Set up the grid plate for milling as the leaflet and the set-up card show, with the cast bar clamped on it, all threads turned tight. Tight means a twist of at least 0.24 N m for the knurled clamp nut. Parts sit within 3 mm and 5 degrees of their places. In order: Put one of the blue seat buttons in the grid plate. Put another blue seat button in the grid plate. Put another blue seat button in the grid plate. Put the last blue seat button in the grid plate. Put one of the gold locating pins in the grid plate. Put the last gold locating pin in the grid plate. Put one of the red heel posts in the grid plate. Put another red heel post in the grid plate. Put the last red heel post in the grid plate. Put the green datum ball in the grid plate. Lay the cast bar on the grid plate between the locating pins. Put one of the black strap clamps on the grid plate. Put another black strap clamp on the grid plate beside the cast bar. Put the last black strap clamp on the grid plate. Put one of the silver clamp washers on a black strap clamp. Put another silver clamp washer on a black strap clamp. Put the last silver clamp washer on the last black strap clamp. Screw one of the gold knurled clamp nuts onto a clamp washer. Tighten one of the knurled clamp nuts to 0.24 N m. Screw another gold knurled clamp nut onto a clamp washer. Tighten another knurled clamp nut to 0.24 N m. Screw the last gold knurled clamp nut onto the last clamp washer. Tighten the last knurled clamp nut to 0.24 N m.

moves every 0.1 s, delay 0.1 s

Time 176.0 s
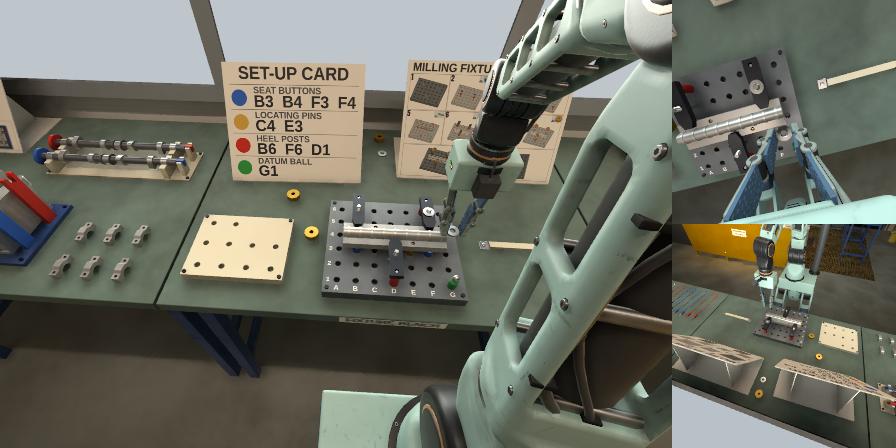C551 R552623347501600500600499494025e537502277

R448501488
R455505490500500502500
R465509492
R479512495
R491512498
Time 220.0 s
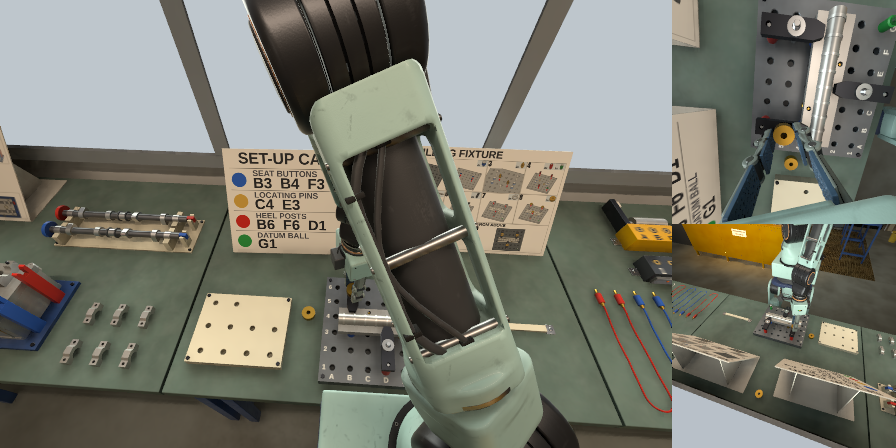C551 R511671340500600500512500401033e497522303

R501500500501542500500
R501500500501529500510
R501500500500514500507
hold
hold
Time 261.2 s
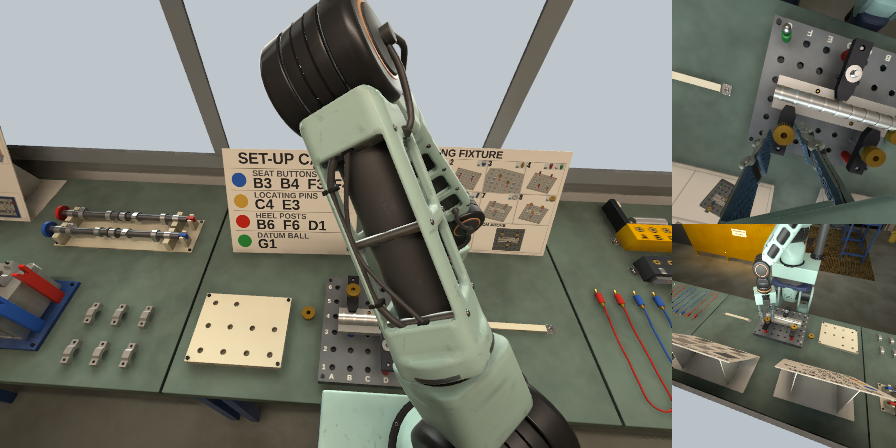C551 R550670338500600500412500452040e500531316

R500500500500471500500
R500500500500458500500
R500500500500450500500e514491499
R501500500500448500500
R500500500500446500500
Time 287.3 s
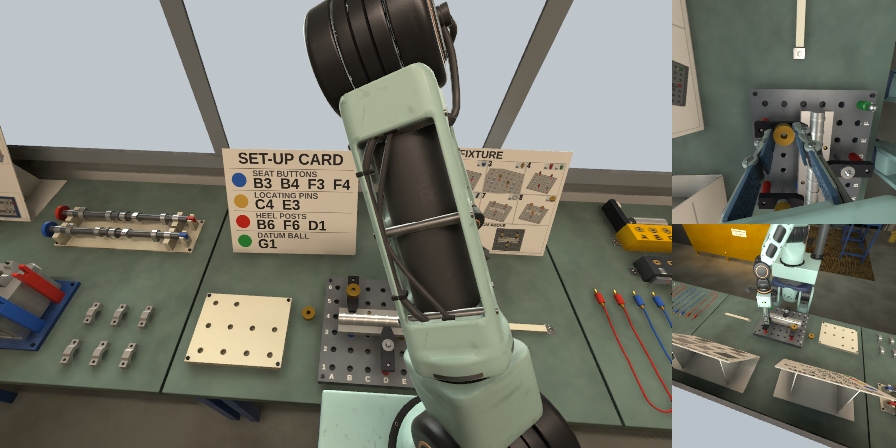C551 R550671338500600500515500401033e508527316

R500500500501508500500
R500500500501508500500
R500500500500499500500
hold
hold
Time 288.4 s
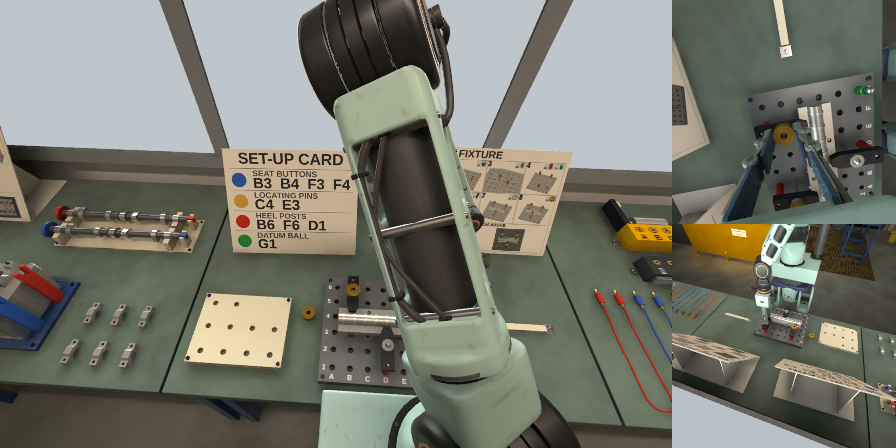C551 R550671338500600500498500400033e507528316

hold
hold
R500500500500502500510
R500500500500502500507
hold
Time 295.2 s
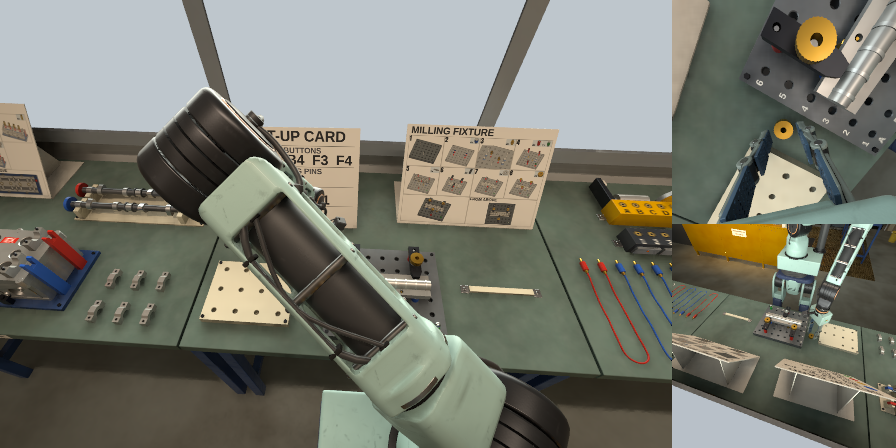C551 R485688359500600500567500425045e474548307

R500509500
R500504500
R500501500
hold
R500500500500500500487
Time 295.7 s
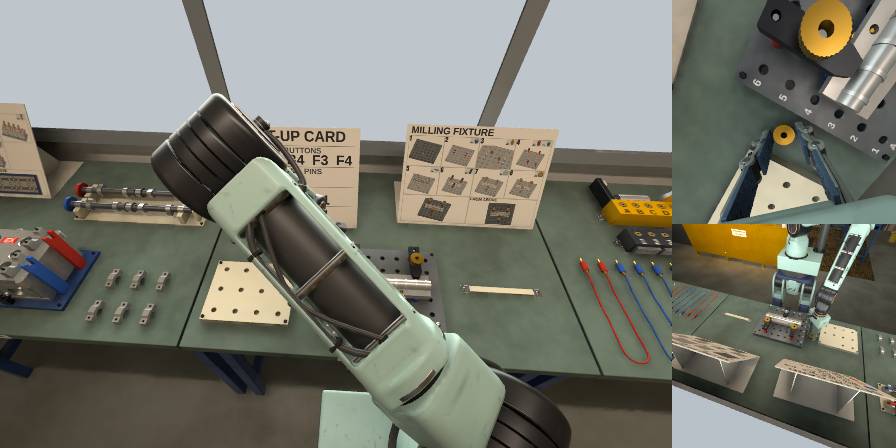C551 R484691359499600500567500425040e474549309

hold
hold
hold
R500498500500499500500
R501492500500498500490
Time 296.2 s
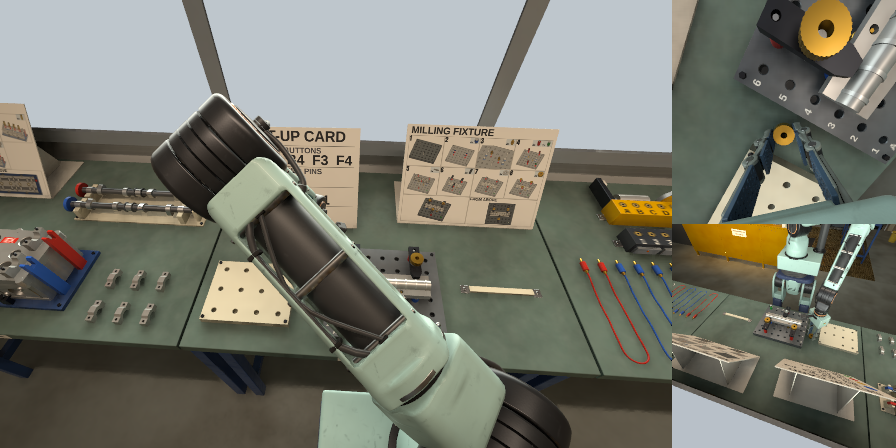C551 R484691359500600500567500425033e474549309

R502482500500496500500
R504469498500491500500
R507457495500486500500
R516453490500484499500e515464479
R526456485499483499500e519464480
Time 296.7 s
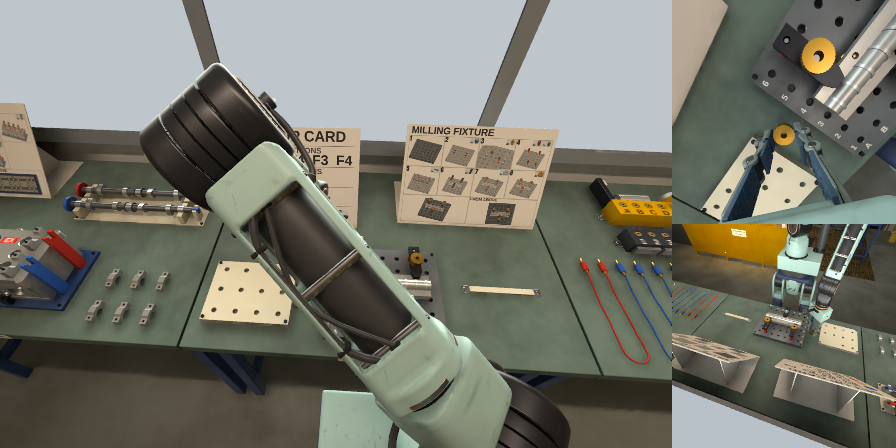C551 R487676357499600501578501437033e480535301

R536467481499483499500e526466486
R543477477499483500500e531469491
R547488474499483500500
R549495473499482499500
R549500473500482499500
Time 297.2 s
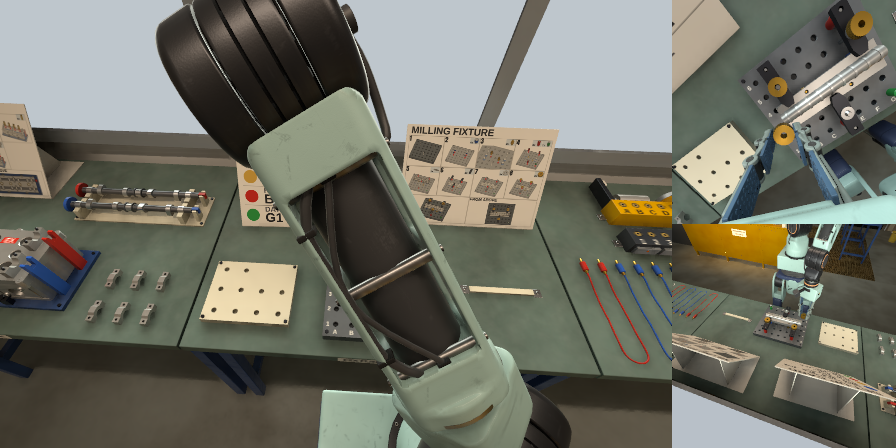C551 R508662346499600500594501466033e497519298

R546501474500483499500
R540505477499486499500
R531509482499489499500
R519513489499492499500
R509512496500495500500
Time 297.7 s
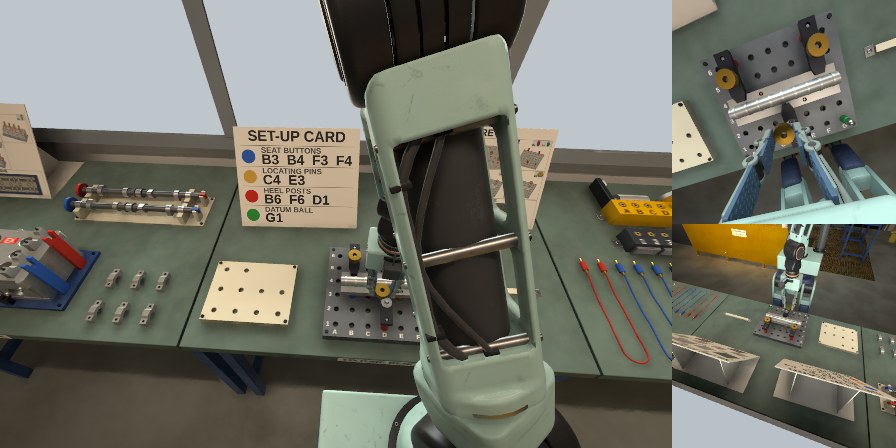C551 R529665334500600500600500491033e513515303

R502508499
hold
hold
R500499500500500500500
hold
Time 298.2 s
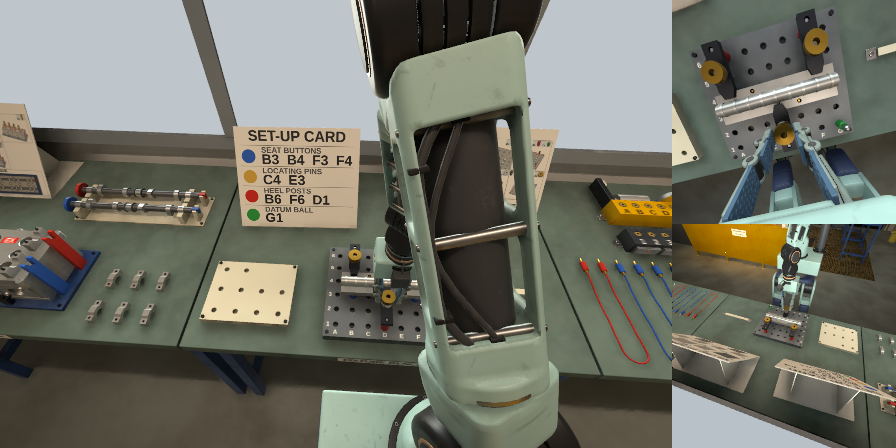C551 R530668333500600500600500495033e515516305

R500501500
R500503500
R500504500
R500504500
R500504500
R500503500
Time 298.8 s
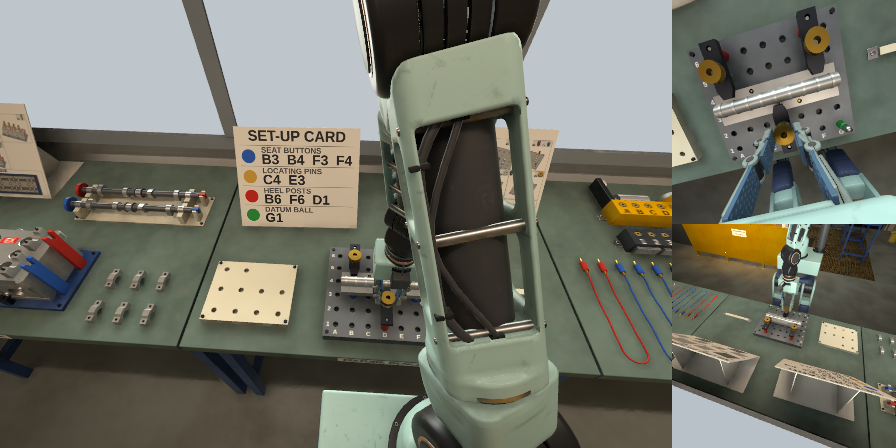C551 R530670333500600500600500494033e515517307

R500502500
R500500500
hold
hold
hold
hold
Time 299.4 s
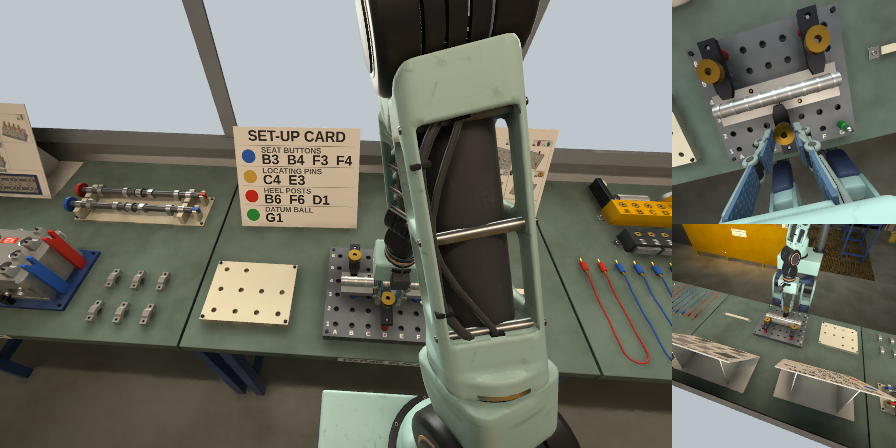C551 R530670334499600500600501494033e515517307

hold
R500500501500515500500
R500500500500532500500
R500500500500544500500
R500500500500551500500
R500500500500554500500
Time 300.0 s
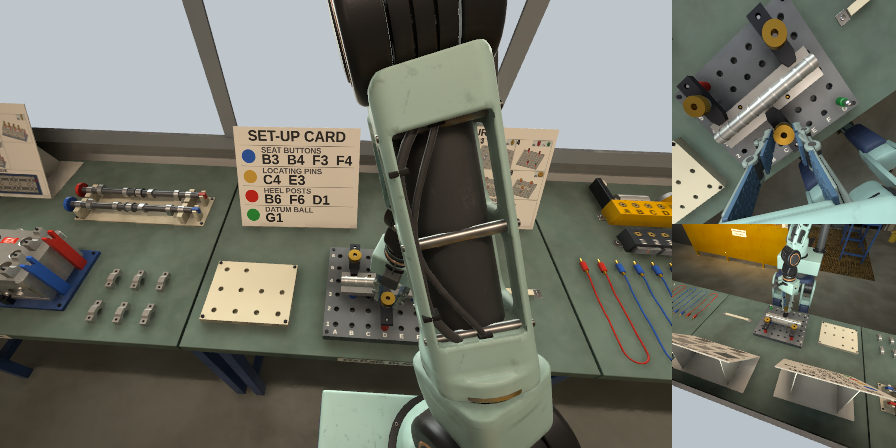C551 R530670333500600500579500439033e509519306

R500500500500556500500e476509498
R500500500500555500500
R500500500500556500500
R500500500500555500500
R500500500500555500500e480511498
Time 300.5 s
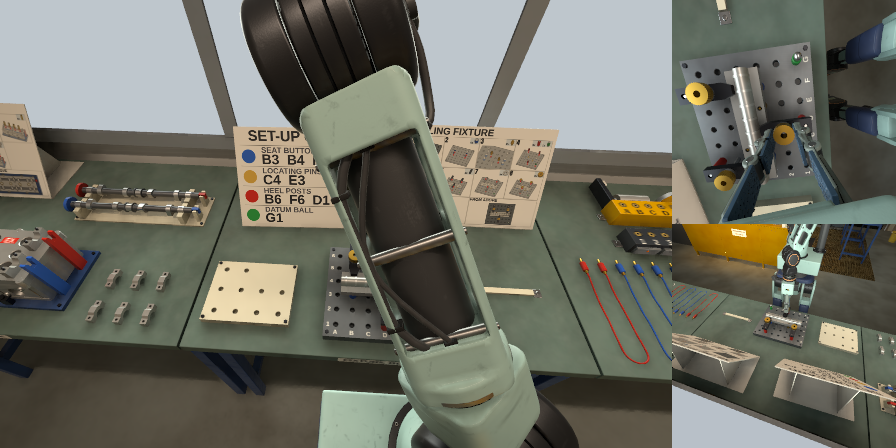C551 R530670334500600500487500401033e498523305

R500500500500555500500
R500500500500555500500
R500500500500547500500
R500500500500538500500e488509499
R500500500500522500500
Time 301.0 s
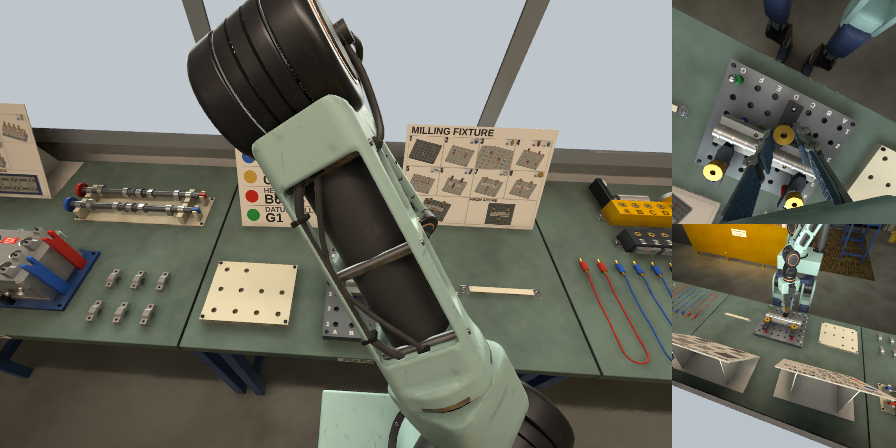C551 R530670334500600500414500449033e490528304

R500500500500508500500
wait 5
R500501499
hold
hold
R500500500
hold
hold
hold
R500500500500500500510
R500501499500500500507
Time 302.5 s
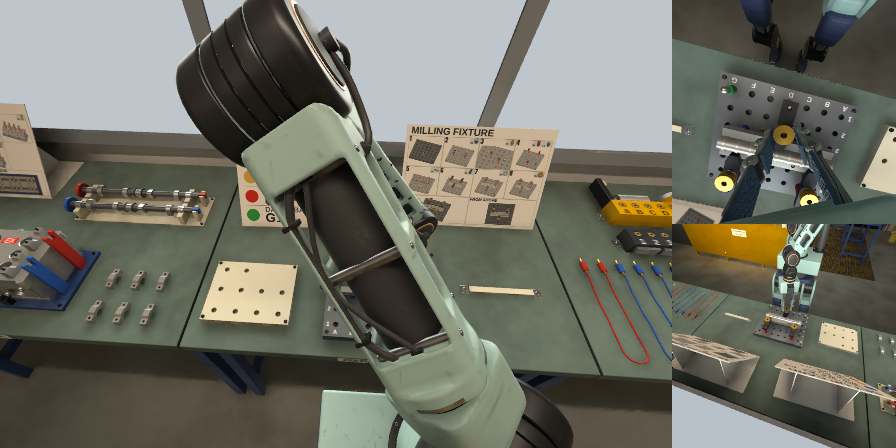C551 R530670334500600500410500456033e489528304

hold
hold
R501500500500495500500
R501500500500482500500
R500500500500468500500
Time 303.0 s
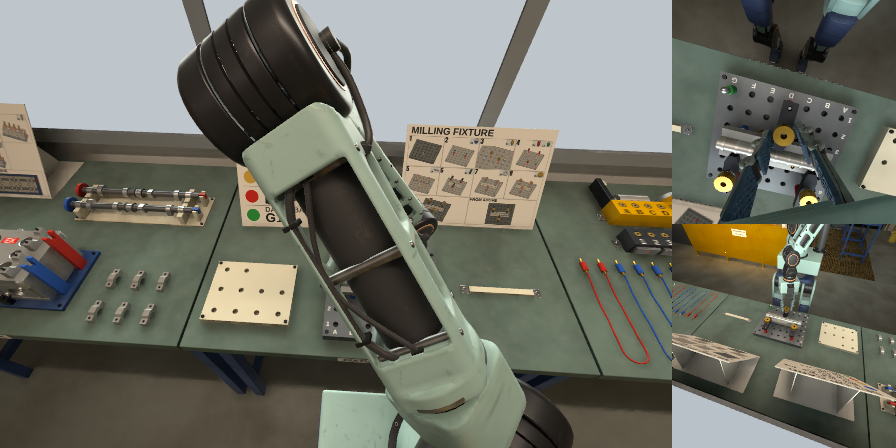C551 R531670334500600500413500450040e490528304

R500500500500457500500
R500500500500450500500e513493502
R500500500500448500500
R500500500500448500500
R500500500500448500500
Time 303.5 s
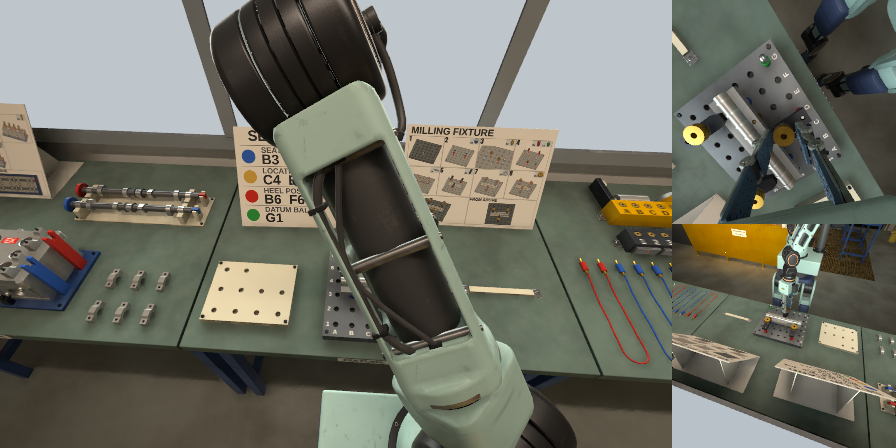C551 R531670334500600500480500402040e498524306

R500499500500448500500
R500499500500448500500e515493502
R500500500500448500500
R500501500500447499500
R500500501500448499500
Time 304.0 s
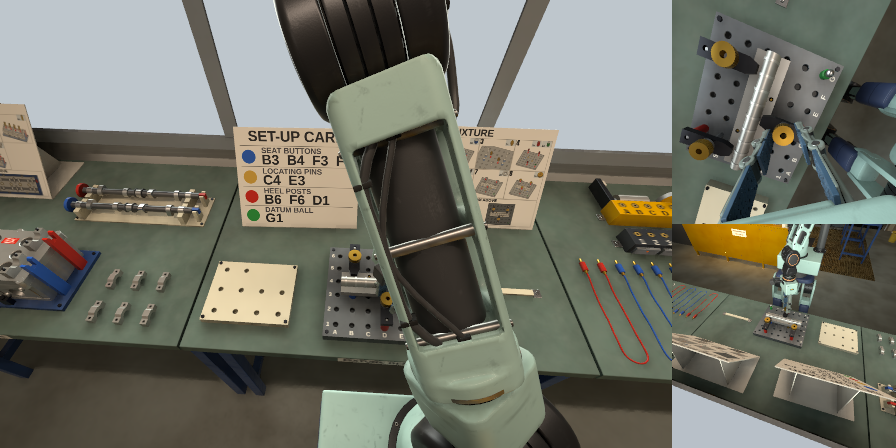C551 R530671334500600500571500429040e508520307

R500500500500449500500
R500500500500448500500
R501500499500448500500
R500500500500449500500
R500500500500449500500
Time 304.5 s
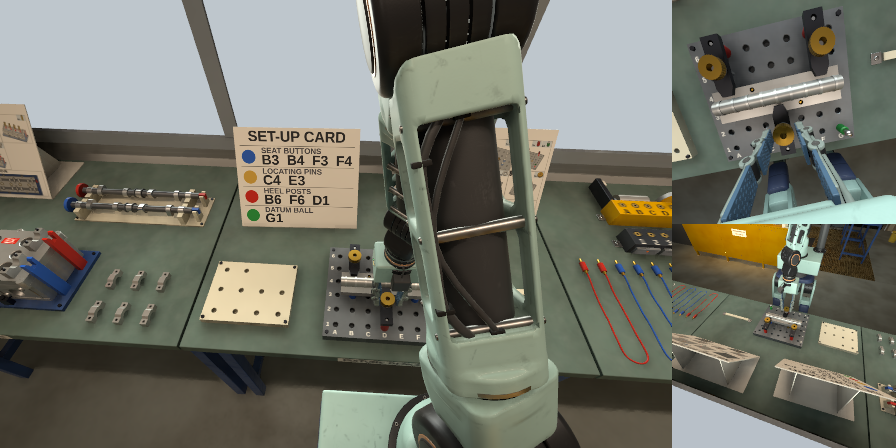C551 R531671333500600500598500519040e519517308

R500500500500449500500e511498500
R500500500500448499500
R499500500500448499500
R500499501500448500500
R500499501500449500500
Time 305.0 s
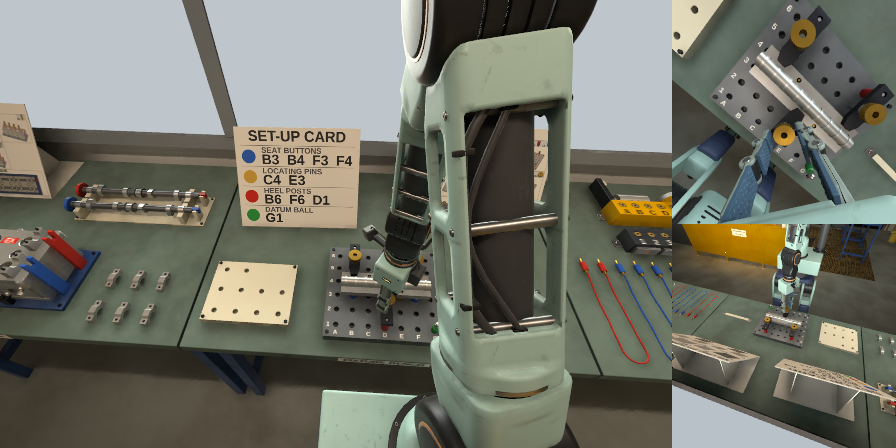C551 R530670333500600500540500592040e526516308

R500500500500448500500
R500501499500449500500
R500500500500449500500
R500500500500451500500
R500500500500459500500
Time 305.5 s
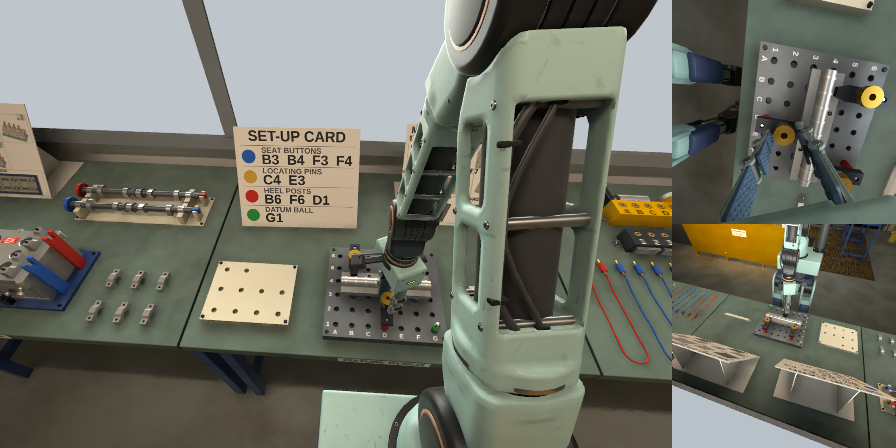C551 R530670334500600500447500585040e533516309

R500500499500469500500
R500500500500484500500
R500500500
hold
hold
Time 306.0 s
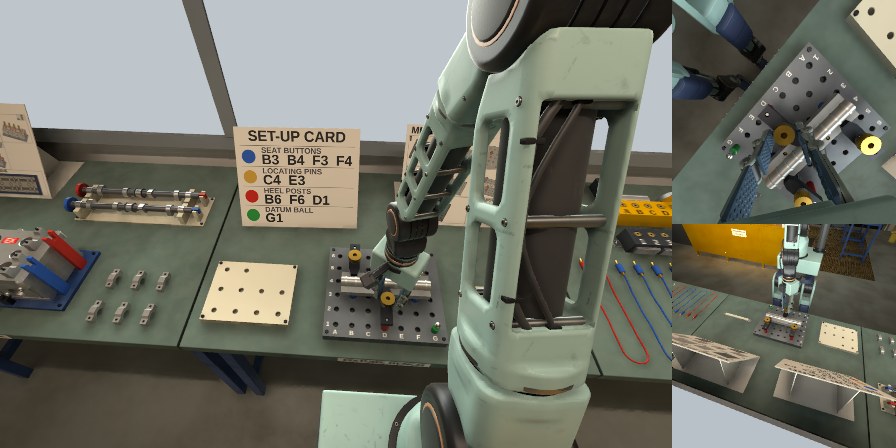C551 R530670334500600500419500559040e536516309

R500500500500500500488
hold
hold
hold
hold
R500500500500501500492
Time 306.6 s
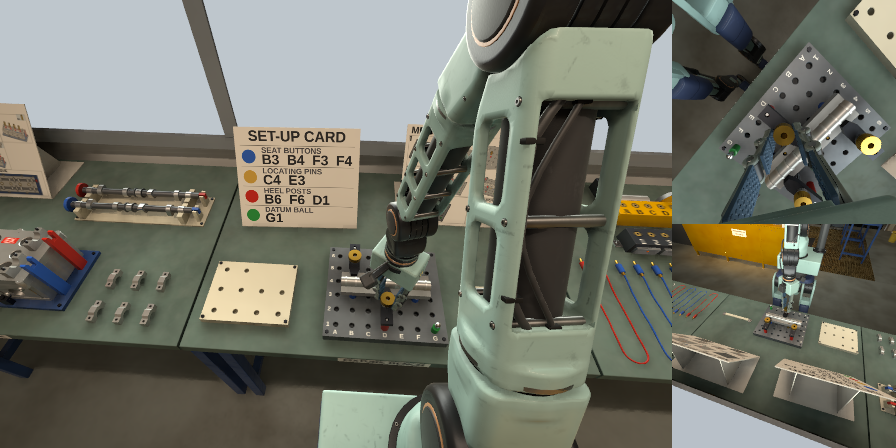C551 R530670334500600500419500559033e536516309

R500500500500506500500
R500500500500519500500
R500500500500533500504
R500500500500544500500
R500500500500549500500e485500499
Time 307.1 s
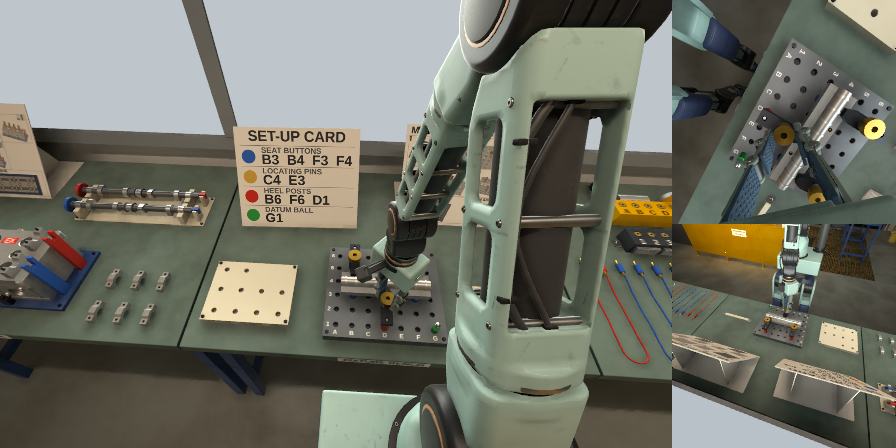C551 R530670334500600500445500584033e533516309

R500500500500552500500
R500500500500553500500
R500500500500552500500
R500500500500552500500
R500500500500552500500
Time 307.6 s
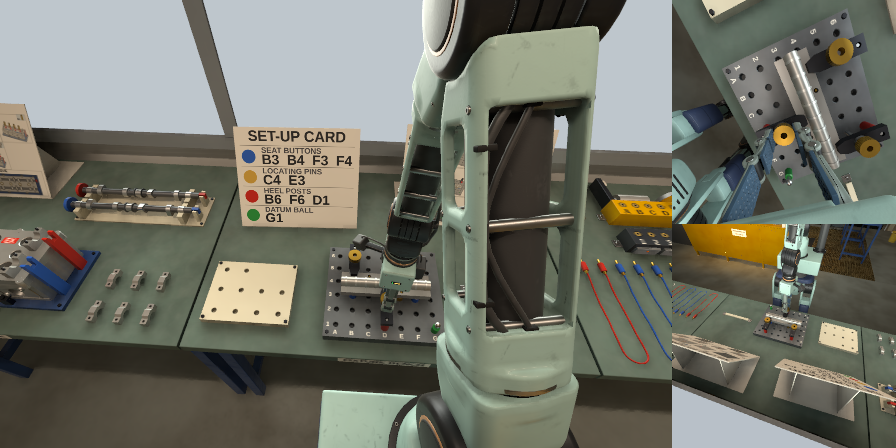C551 R530670334500600500538500592033e525516308

R500500500500553500500e484502499
R500500500500553501500e482503499
R500500500500552501500
R500500500500552500500
R500500500500553500500
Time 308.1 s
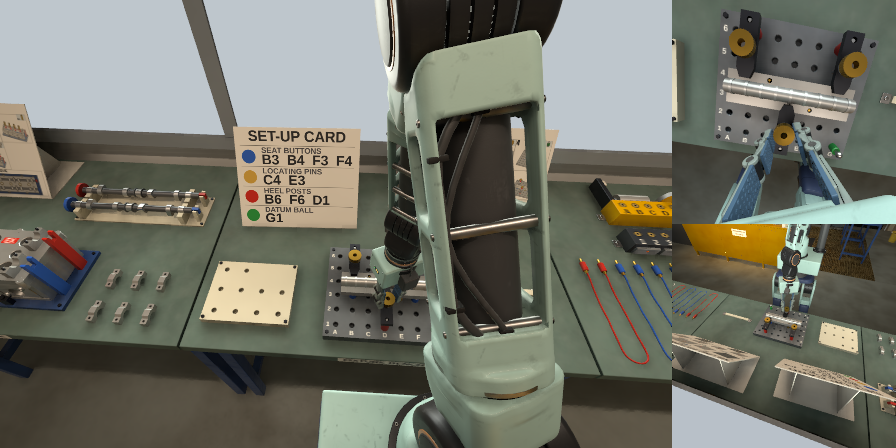C551 R530671334500600500598500519033e516518308

R500500500500553500500
R500500500500552500500
R501500499500552501500
R501500499500553501500
R500500499500552500500e479508498
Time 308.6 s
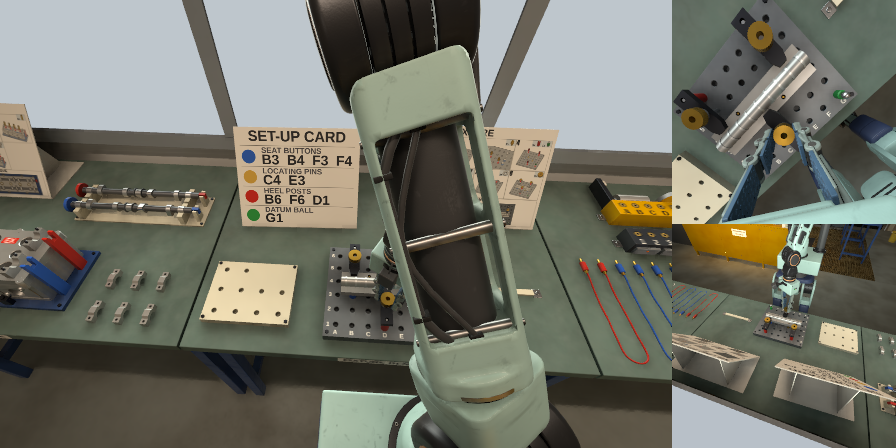C551 R530671334500600500570500428033e506520307

R500500499500553500500
R500500499500552500500
R500500499500552500500e481509497
R500500499500553500500
R500500499500550500500
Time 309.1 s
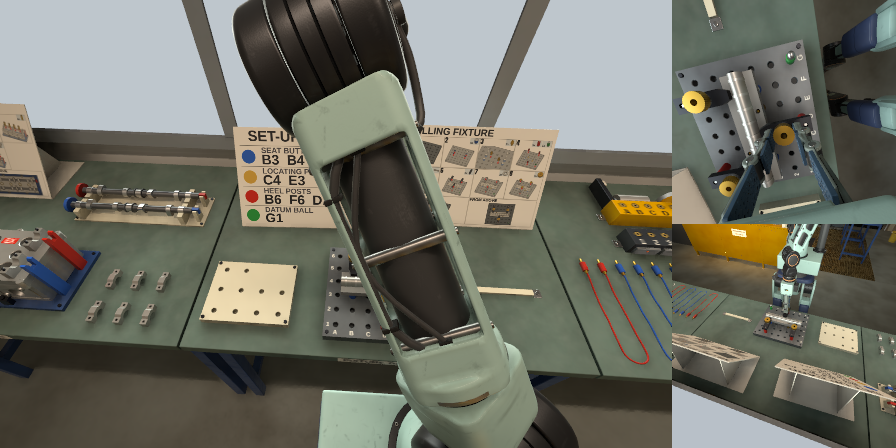C551 R530671334500600500479500402033e496525305

R500500499500544500500
R500500499500532500510e489507499
R500500499500516500507
hold
hold
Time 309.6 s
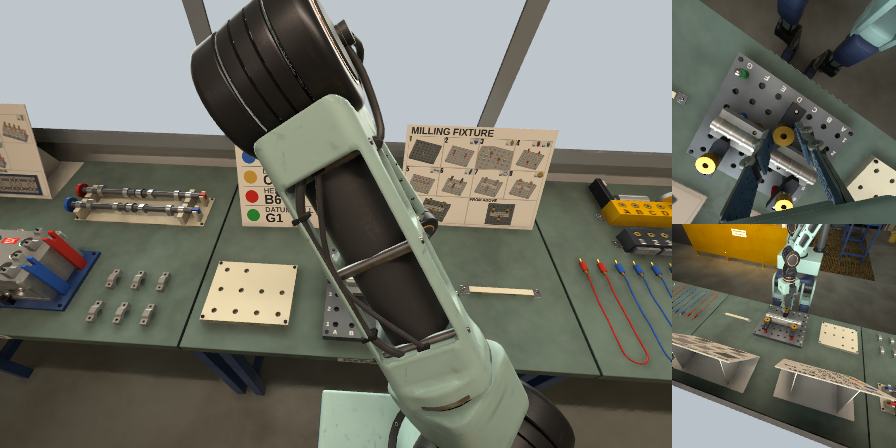C551 R530671333500600500429500430040e491528305

R500500500500494500500
R500500500500481500500
R500500500500467500500
R501500500500456500500
R500500501500450500500e514493502
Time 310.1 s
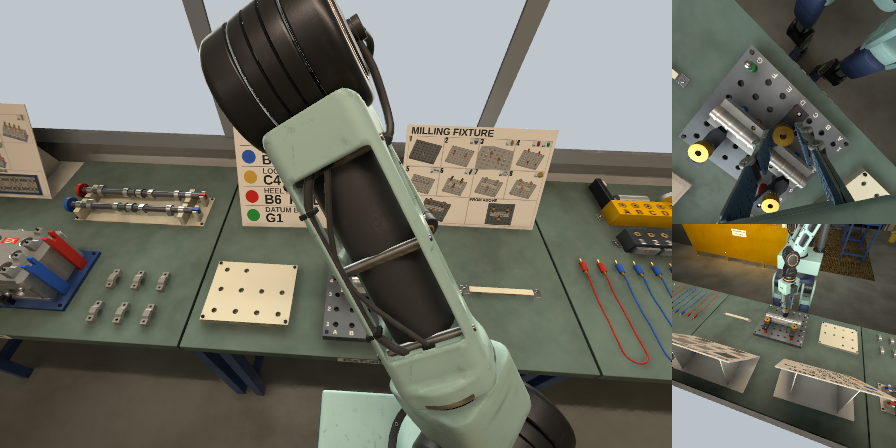C551 R530671333500600500457500409040e496525306

R500500500500448500500
R500500500500447500500
R500500500500447500500
R500500500500447500500e517493502
R500500500500447500500
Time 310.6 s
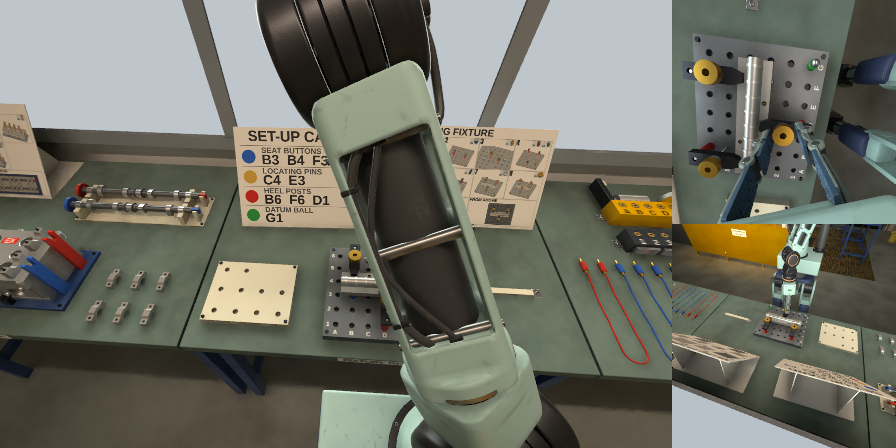C551 R530671334500600500552500414040e505521307

R500500500500448500500
R501500501500448500500
R501500500500447500500
R500500500500447500500e516496501
R500500500500447500500
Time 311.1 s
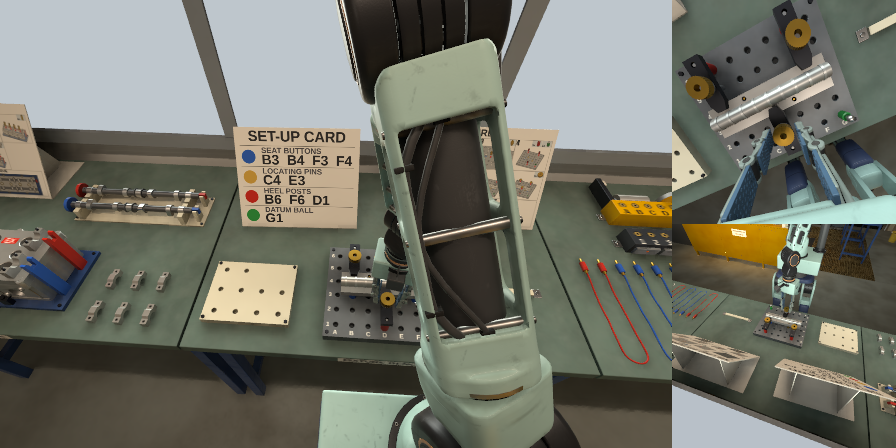C551 R530671334500600500600500496040e515518308

R500500500500447500500
R500499500501448500500
R500500500500448500500
R500500500500448499500
R500500500500447499500
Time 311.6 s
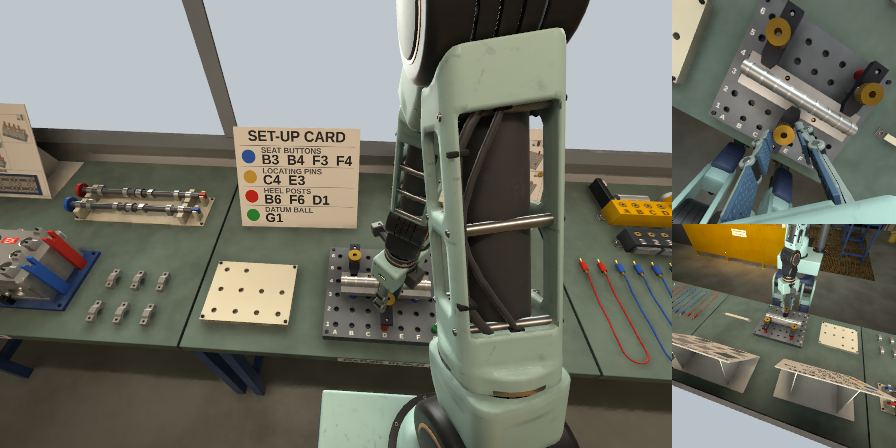C551 R530671334500600500559500581040e524517309

R500500500500447500500
R500500500500448500500
R500500500500448500500e511499501
R499500500500448500500
R500500500500450500500
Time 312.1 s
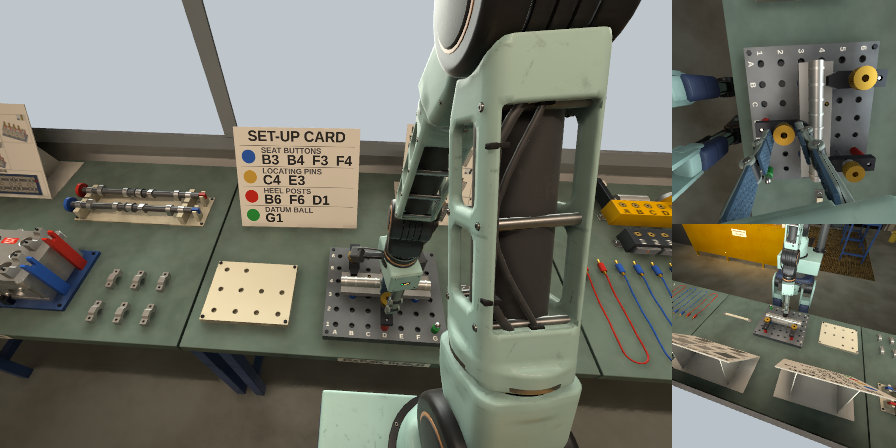C551 R531671333500600500464500593040e531516309

R500500500500458500500
R500500500500469500500
R500500500500484500500
hold
hold
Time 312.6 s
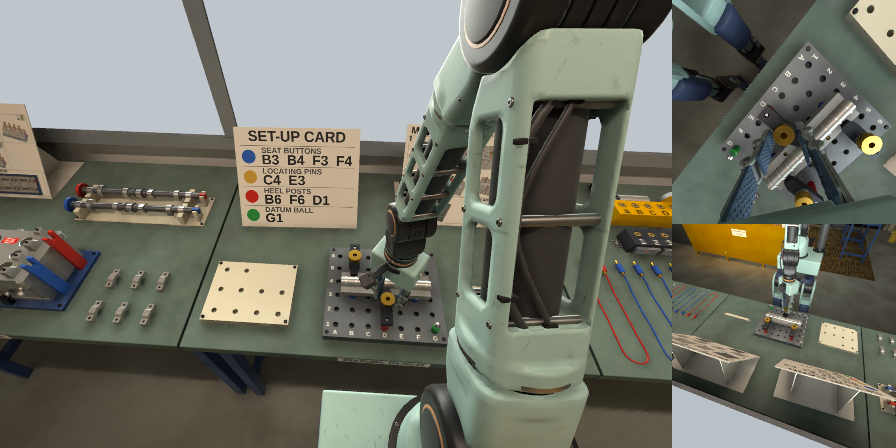C551 R530671334500600500419500559040e535516310

R500500500500501500488
hold
hold
R500500500
hold
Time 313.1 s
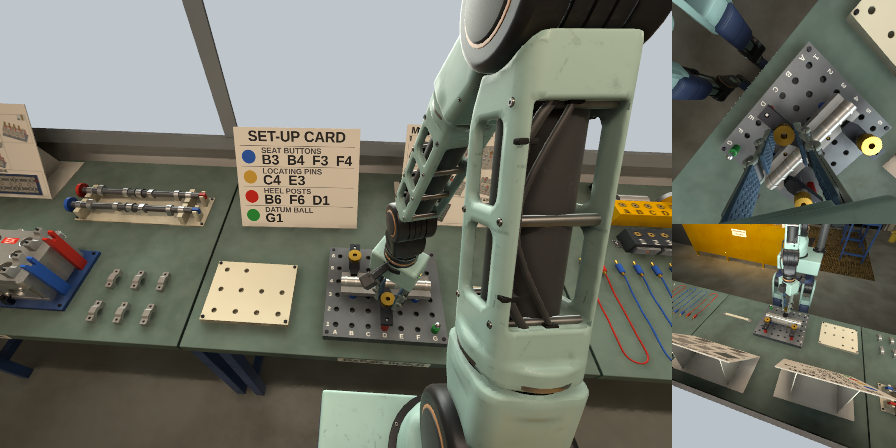C551 R530671334500600500419500559033e535516310

R500500500500500500492
R500500500500501500500
R500500500500512500500
R500500500500526500500
R500500500500539500500
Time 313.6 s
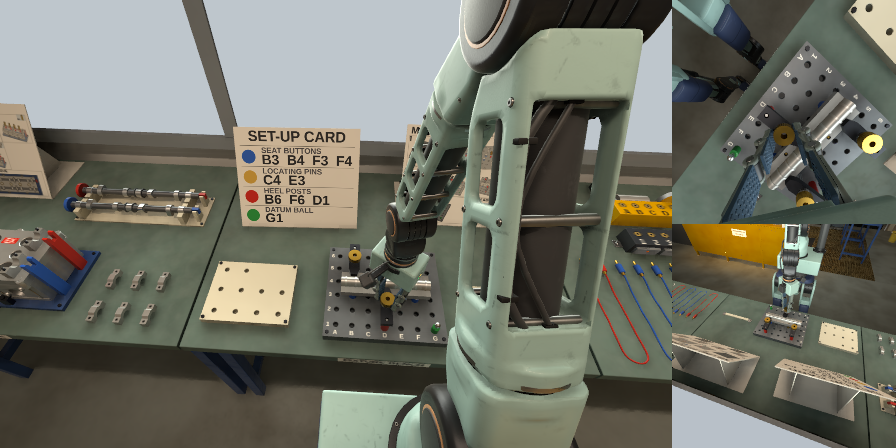C551 R530671334500600500428500569033e533516310

R500500500500547500500e487500499
R500500500500552500500
R500500500500553500500
R500500500500552500500
R500500500500551500500e486501499
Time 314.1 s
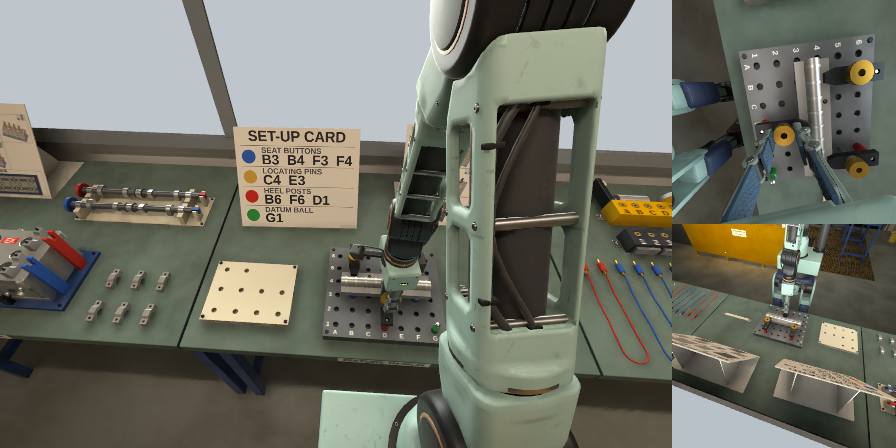C551 R530671334500600500511500599033e527516309

R500500500500552501500
R500500500500552501500e484502498
R500500500500552500500
R500500500500553500500
R500500500500553500500
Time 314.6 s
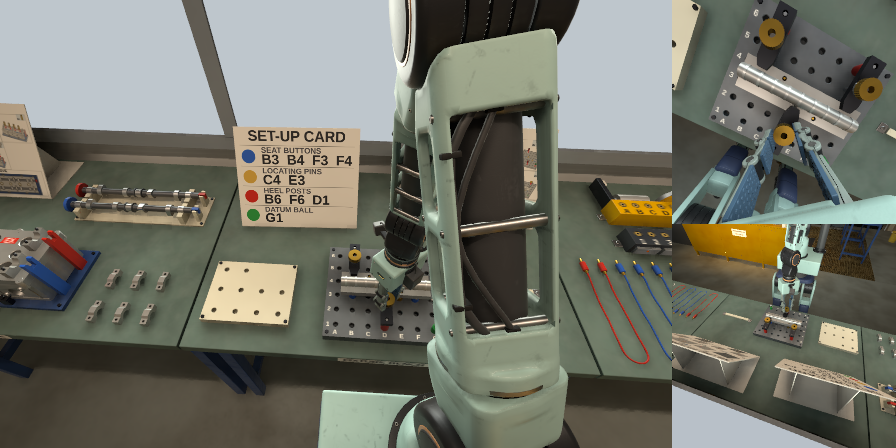C551 R530671334500600500588500547033e519517308

R500500499500553500500
R500500499499552500500
R500500499499552501500
R500500499500552500500
R500500499500552500500e479506498
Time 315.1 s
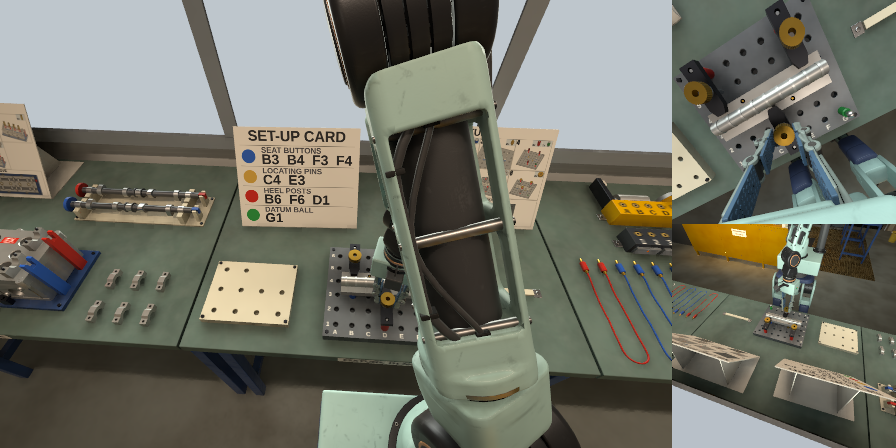C551 R530671334500600500588500452033e508520307

R500500499500553500500
R500500499500552500500
R500500499500553500500
R500500499500553500500e481509497
R500500499500553500500
